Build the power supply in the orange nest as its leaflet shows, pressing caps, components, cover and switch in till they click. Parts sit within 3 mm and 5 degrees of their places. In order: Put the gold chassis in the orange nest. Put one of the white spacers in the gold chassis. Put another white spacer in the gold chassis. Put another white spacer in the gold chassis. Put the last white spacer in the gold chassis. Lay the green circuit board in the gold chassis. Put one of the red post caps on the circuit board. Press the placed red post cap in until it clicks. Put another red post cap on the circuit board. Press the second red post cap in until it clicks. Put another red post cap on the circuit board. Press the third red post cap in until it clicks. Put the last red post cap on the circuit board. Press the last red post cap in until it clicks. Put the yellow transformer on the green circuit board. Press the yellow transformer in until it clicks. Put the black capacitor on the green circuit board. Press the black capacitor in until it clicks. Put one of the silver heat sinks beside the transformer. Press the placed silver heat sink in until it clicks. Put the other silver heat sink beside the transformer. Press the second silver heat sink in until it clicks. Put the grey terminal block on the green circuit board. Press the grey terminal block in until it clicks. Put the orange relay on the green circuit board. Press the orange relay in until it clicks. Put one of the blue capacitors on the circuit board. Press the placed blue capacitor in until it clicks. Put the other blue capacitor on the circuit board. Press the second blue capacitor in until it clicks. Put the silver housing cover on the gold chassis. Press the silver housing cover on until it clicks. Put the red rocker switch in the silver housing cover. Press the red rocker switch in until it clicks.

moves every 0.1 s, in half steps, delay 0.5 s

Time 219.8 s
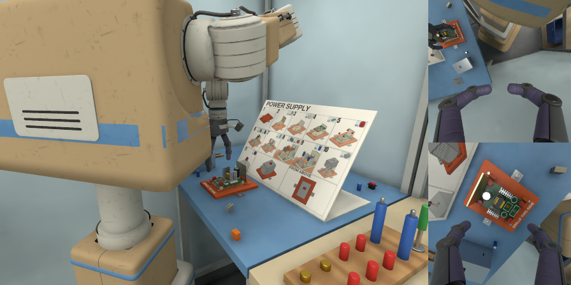C515 R504565427501600500445500416120t500430647i500567648e547467413 L431492441500600500402500479025t500521630i500480630e377426436

R503464497500532500500t500513500
R506448496498552499500t500511500i500489500
R509442495497564501500t500507499i500490499e514464478
R506452496497552501500t500506500i500489500
R503468497498530499500t500506500i500489500
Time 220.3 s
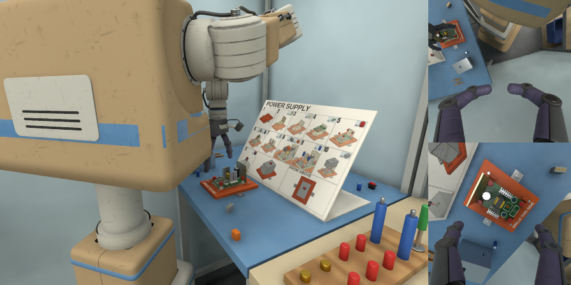C515 R504565427501600500444500417126t500426646i500574647e547466412 L431492441500600500402500479025t500521630i500480630e377426436

R501484498500512500500t500506500i500488500
Rt500507500i500488500
R499498497500500500500t500507500i500488500
Rt500508500i500488500
